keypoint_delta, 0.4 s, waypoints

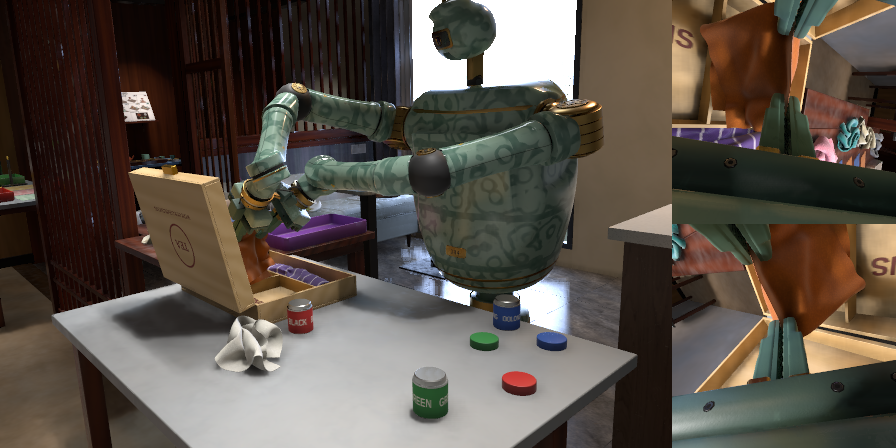R -243 282 1256, -47 74 48, 46 67 -59, 2. L -195 289 1313, -76 64 14, -45 -66 60, 3. Base. Camera 437, -1 21 98, 100 5 0

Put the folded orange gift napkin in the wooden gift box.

R495532507486476516487486514 L494531507494483513487481521 B500500500
